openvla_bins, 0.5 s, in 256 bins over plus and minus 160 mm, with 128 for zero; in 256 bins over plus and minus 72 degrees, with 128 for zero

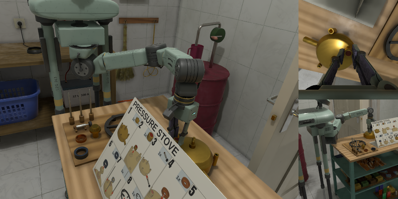R 95 131 715, -7 87 49, -72 -38 58, 22. Base. Camera 563, 7 -87 -49

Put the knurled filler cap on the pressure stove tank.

128 128 128 122 199 168 0 128 128 128
